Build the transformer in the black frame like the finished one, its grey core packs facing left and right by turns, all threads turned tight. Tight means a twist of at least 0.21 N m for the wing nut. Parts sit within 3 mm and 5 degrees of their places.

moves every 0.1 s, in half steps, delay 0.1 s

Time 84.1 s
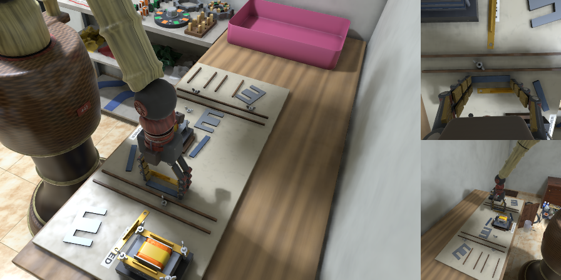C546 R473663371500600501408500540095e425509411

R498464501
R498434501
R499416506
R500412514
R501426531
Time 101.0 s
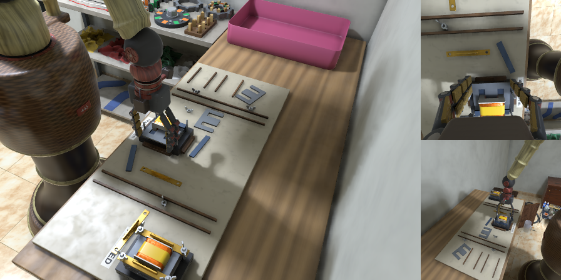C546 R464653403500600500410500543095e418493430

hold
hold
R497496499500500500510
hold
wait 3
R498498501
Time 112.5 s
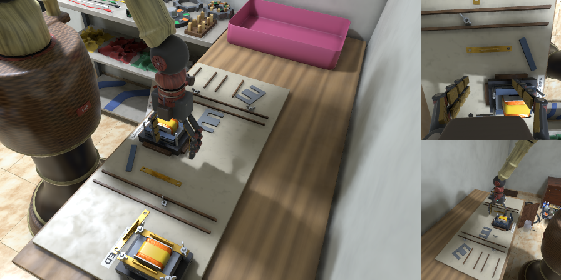C546 R478655398500600500409500542106e426499427

R493478493
R494458494
R498442501
R510442518
R522452536500500500470
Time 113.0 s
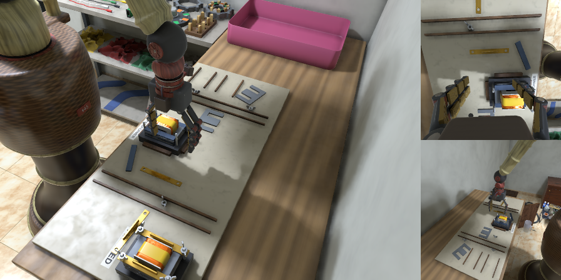C546 R477645398500600500409500542106e422494429

R535474556
R545490571
R552498583
R556496590502500499500
R553496590
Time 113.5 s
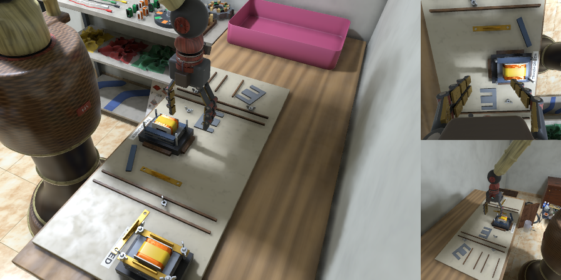C546 R489641416500600499409500542095e424492439

R550498585
R541514571
R535530556
R520548533
R507554514
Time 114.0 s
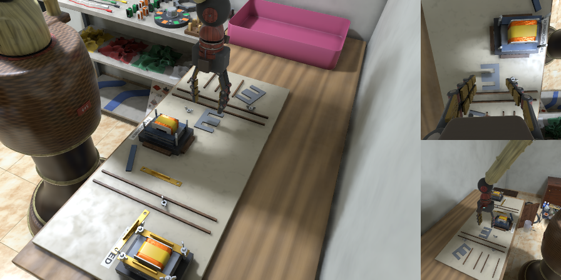C546 R501646435500600499409500542076e433496449

R498546501
R497526499
R497510499
hold
hold
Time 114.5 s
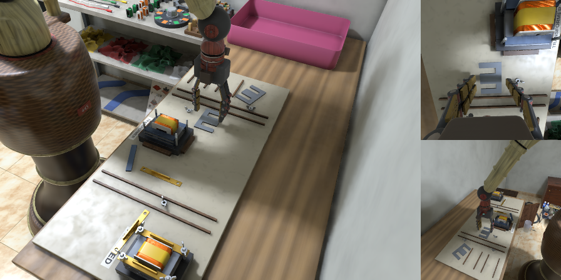C546 R502655436500600500409500542076e438503449

hold
hold
hold
R498496497
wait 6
R497504499
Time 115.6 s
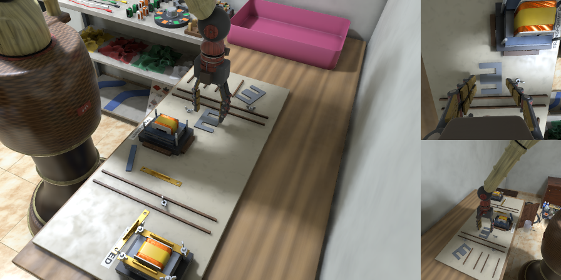C546 R502655436500600500409500542076e438503448

R497512499
R497520499
R497524499
R497520499
R497510499
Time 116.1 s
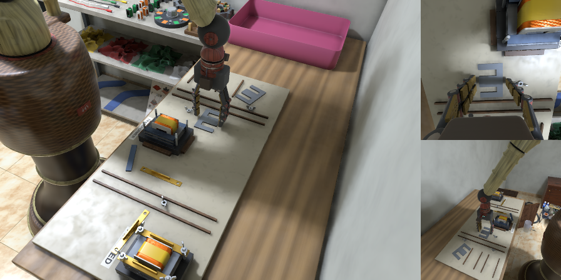C546 R502660436500600500409500542076e440506448

R497502499
hold
hold
R499496498500500500476
hold
hold
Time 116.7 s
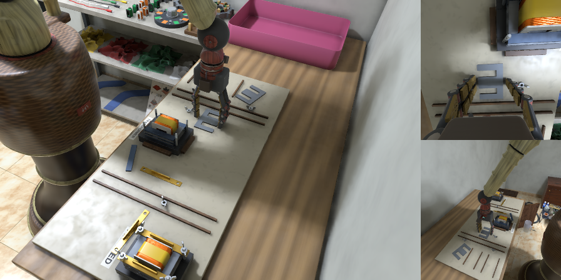C546 R502661436500600500409500542076e441507448

hold
hold
hold
hold
hold
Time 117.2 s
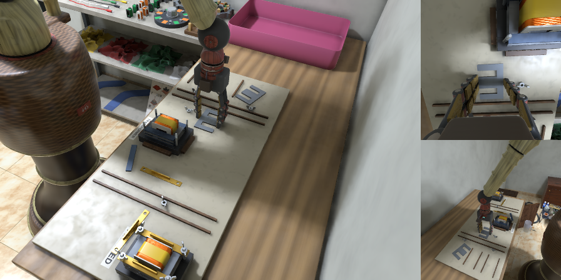C546 R502661436500600500409500542063e441507448

hold
hold
R497492499500498500500
R499490498500492500500
R504490495500478500500
R504492492500466500500
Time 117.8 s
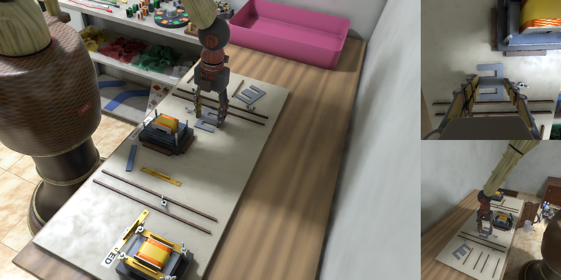C546 R502661436500600500408500540063e441506448

R506494491500462500500
R506496491500464500500
R503498493500476500500
R501502497499488498500
Re515506494
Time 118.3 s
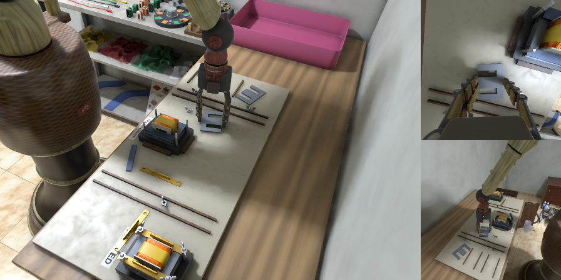C546 R504661434499600500401499511063e442507447

R497498499500498500500
hold
hold
R497496499500500500510
hold
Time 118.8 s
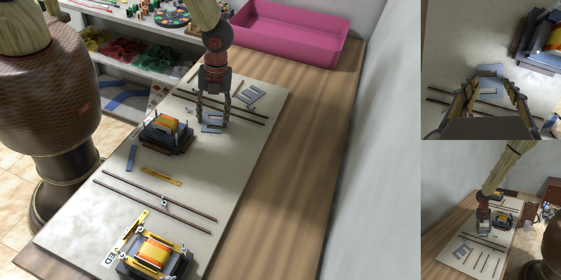C546 R504661434500600500400500509063e443508447

hold
hold
hold
hold
hold
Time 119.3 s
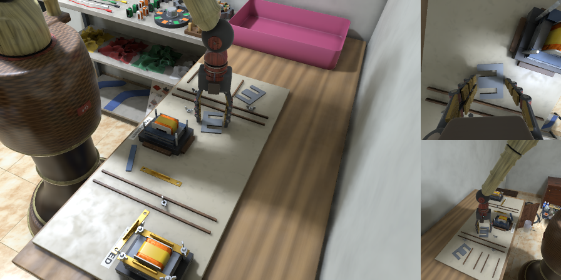C546 R504661434500600500400500509073e443508447

hold
R497482499
R497468499502498499500
R494458499502484499500
R490462500500466500534
R488474501500448500500
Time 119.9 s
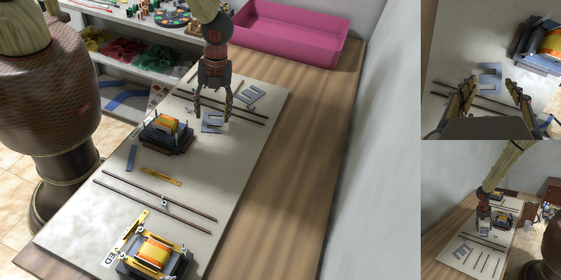C546 R504655434500600500400500500073e440504447

R487490502500434500500
R486498500500422500500
R483498500498416501500
R481498501498414501500
R482496502500414500500
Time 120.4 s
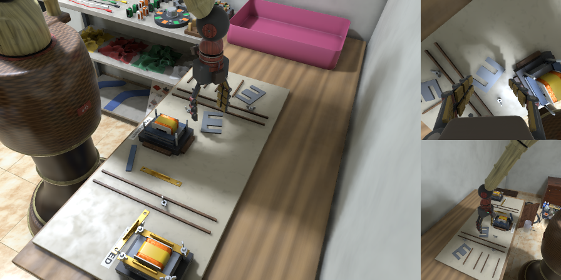C546 R500654434500600500422500437094e437501447

R484496501500416500500
R486496500500422500500
R487498499500434500500
R490500500500450500500
R493508500500470500500
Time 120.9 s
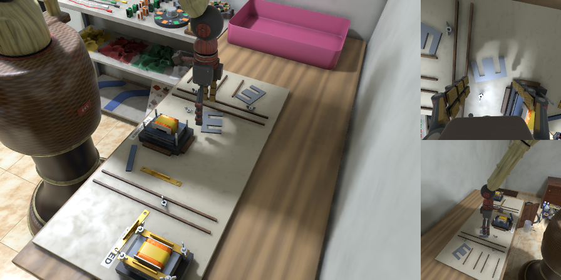C546 R497654434500600500482500402107e436500448

R494516499500486500500
hold
R497502499
hold
hold
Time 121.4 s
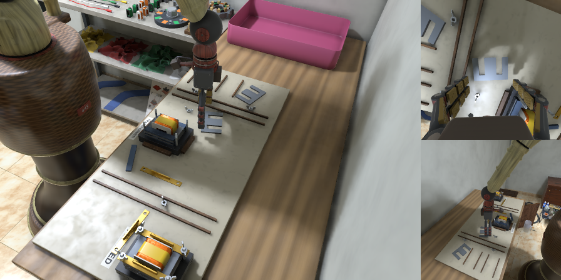C546 R497657434500600500492500400107e437501447

hold
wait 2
R497504499
R496512498
R496520498
R499522498
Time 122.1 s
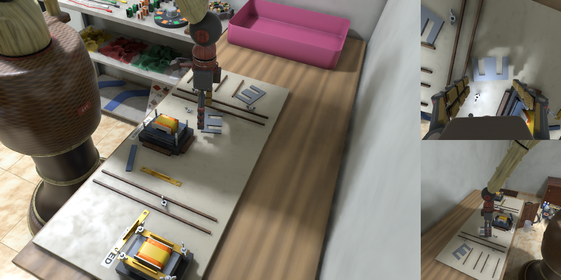C546 R496658434500600500491500400107e438503447

R497520499
R497512499
hold
hold
R497496499502500499476
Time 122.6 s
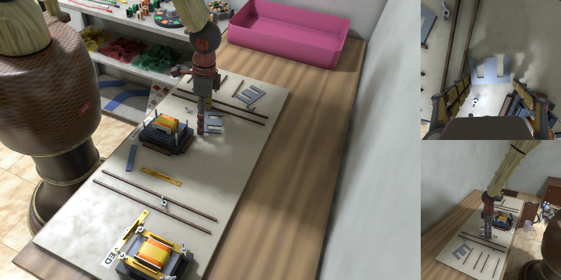C546 R496663434500600500491500400107e440506447

hold
hold
hold
hold
hold
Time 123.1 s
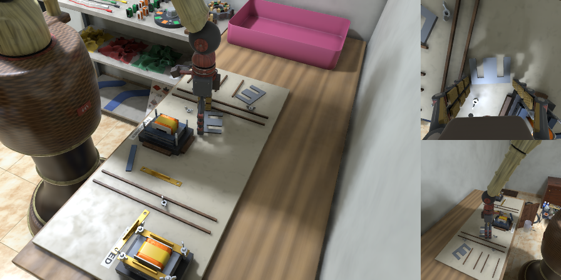C546 R496663434500600501491501400104e440506446

hold
hold
hold
hold
R499484498
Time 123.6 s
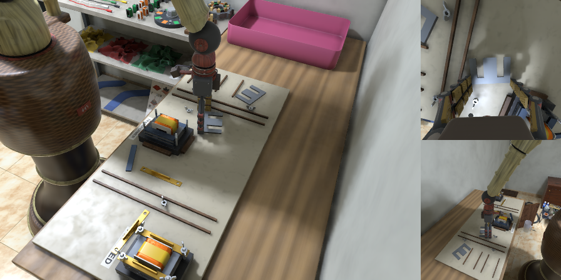C546 R496663434500600501491501400095e440506446

R499466498
R499438498499500498500
R496416501499502498500
R494410502500510500500
R491422501501520502500
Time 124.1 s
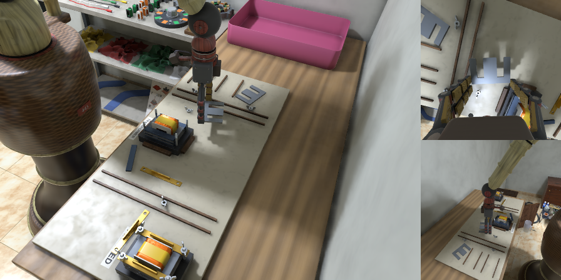C546 R496649434501600500490500401095e434498448

R487448502501538502500
R483472504500558500500
R478490507500572500500
R475494510500580500500
R472494509502582499500
